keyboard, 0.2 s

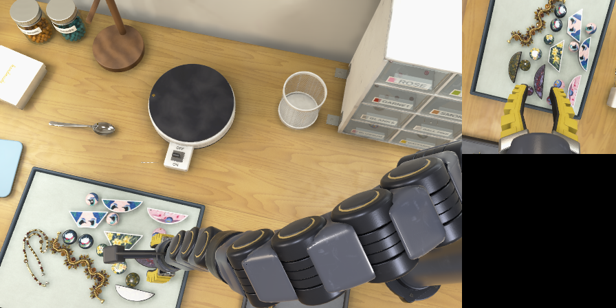R -128 793 71, -42 91 2, 7 1 100, 37. Camera 865, 0 95 31, 100 0 0

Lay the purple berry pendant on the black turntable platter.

> a4 f15 w1 x6
